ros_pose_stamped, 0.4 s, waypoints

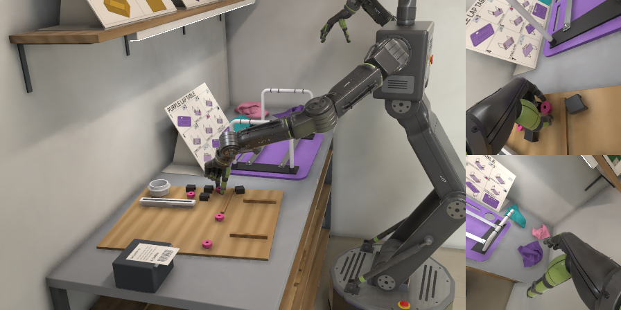R 353 -344 411, -1 0 -100, 100 -1 -1, 96, tips 15 -12 123, 21 106 124, 4 106 125, -13 107 122, -28 104 102. L 538 504 27, 10 10 -99, -69 72 0, 20, tips 15 -22 124, 15 -71 126, 6 -43 75, -10 -40 66, -21 -39 60. Base. Camera -176 1846 742, 41 -84 -36, -91 -42 -5
right_pose: {position: {x: 0.3530, y: -0.3439, z: 0.4106}, orientation: {x: -0.709, y: -0.705, z: 0.003, w: 0.002}}
right_gripper: {position: 0.0960}
right_thumb: {thumb_x: 0.0150, thumb_y: -0.0121, thumb_z: 0.1231}
right_index: {index_x: 0.0211, index_y: 0.1057, index_z: 0.1242}
right_middle: {middle_x: 0.0040, middle_y: 0.1063, middle_z: 0.1253}
right_ring: {ring_x: -0.0125, ring_y: 0.1067, ring_z: 0.1216}
right_little: {little_x: -0.0281, little_y: 0.1044, little_z: 0.1022}
left_pose: {position: {x: 0.5384, y: 0.5039, z: 0.0268}, orientation: {x: -0.371, y: 0.926, z: 0.027, w: 0.066}}
left_gripper: {position: 0.0203}
left_thumb: {thumb_x: 0.0150, thumb_y: -0.0218, thumb_z: 0.1245}
left_index: {index_x: 0.0153, index_y: -0.0710, index_z: 0.1258}
left_middle: {middle_x: 0.0060, middle_y: -0.0433, middle_z: 0.0747}
left_ring: {ring_x: -0.0098, ring_y: -0.0405, ring_z: 0.0663}
left_little: {little_x: -0.0214, little_y: -0.0389, little_z: 0.0600}
base: {forward: 0.0000, left: 0.0000, turn_left: 0.000}

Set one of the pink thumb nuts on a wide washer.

right_pose: {position: {x: 0.3530, y: -0.3439, z: 0.4106}, orientation: {x: -0.709, y: -0.705, z: 0.004, w: 0.003}}
right_thumb: {thumb_x: 0.0149, thumb_y: -0.0120, thumb_z: 0.1231}
right_index: {index_x: 0.0211, index_y: 0.1056, index_z: 0.1243}
right_ring: {ring_x: -0.0126, ring_y: 0.1067, ring_z: 0.1216}
left_pose: {position: {x: 0.5384, y: 0.5039, z: 0.0269}, orientation: {x: -0.371, y: 0.926, z: 0.027, w: 0.066}}
left_gripper: {position: 0.0000}
left_thumb: {thumb_x: 0.0158, thumb_y: -0.0311, thumb_z: 0.1233}
left_index: {index_x: 0.0162, index_y: -0.0590, index_z: 0.1237}
left_middle: {middle_x: 0.0061, middle_y: -0.0433, middle_z: 0.0727}
left_ring: {ring_x: -0.0098, ring_y: -0.0404, ring_z: 0.0643}
left_little: {little_x: -0.0214, little_y: -0.0389, little_z: 0.0585}
base: {forward: 0.0001, left: 0.0000, turn_left: 0.000}
